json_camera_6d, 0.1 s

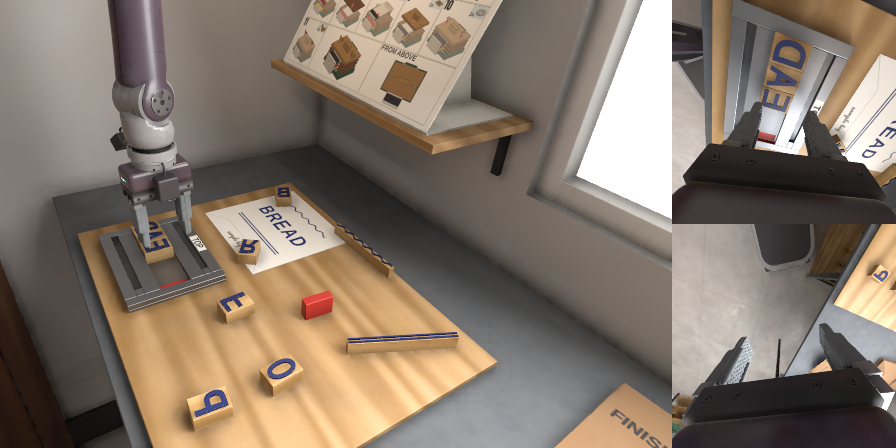R -228 142 174, -6 84 54, 40 -47 78, 94. L -283 11 774, -7 84 53, 76 -31 58, 59. Base. Camera 514, 6 -84 -54
{"right": {"position": [-0.228, 0.142, 0.174], "rotation": [-0.912, -0.268, 0.309, 0.404, -0.471, 0.784], "gripper": 0.094}, "left": {"position": [-0.283, 0.011, 0.774], "rotation": [-0.651, -0.439, 0.619, 0.756, -0.305, 0.579], "gripper": 0.059}, "base": [0.000, 0.000, 0.000]}

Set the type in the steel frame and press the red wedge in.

{"right": {"position": [-0.227, 0.142, 0.174], "rotation": [-0.912, -0.269, 0.309, 0.404, -0.472, 0.783], "gripper": 0.094}, "left": {"position": [-0.231, 0.004, 0.777], "rotation": [-0.856, -0.325, 0.402, 0.511, -0.426, 0.746], "gripper": 0.061}, "base": [0.000, 0.000, 0.000]}
